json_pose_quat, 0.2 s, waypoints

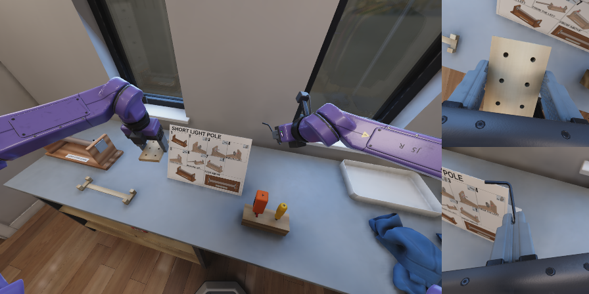R 554 -194 399, 68 18 -71, 26 -97 1, 3. L 524 230 369, 20 -2 -98, -9 -100 0, 68. Base. Head 0 45. Camera 133 1 759, 71 0 -71, 0 -100 0
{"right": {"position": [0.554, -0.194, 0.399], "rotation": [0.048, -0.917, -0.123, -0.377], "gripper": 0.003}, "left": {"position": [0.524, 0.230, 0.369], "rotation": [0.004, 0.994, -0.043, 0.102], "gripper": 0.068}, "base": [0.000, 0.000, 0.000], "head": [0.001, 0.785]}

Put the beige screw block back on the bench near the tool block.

{"right": {"position": [0.553, -0.195, 0.399], "rotation": [0.046, -0.917, -0.119, -0.379], "gripper": 0.000}, "left": {"position": [0.523, 0.230, 0.370], "rotation": [0.002, 0.994, -0.044, 0.103], "gripper": 0.058}, "base": [0.009, 0.001, 0.144]}
